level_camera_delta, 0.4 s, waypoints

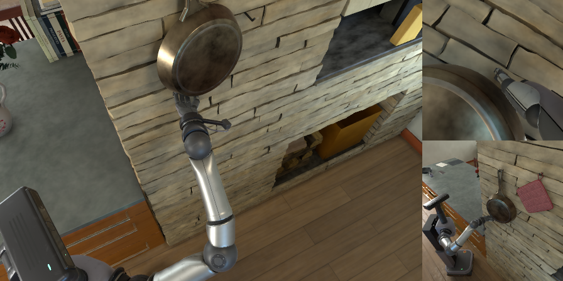R -66 636 619, 0 -59 81, -42 73 53, 0, tips 49 83 66, 19 56 81, 4 46 74, -10 51 80. Camera 2170, 0 84 55, 100 0 0

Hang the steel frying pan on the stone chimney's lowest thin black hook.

R539503520508511486500t498501499i500493494m500496495r500495494
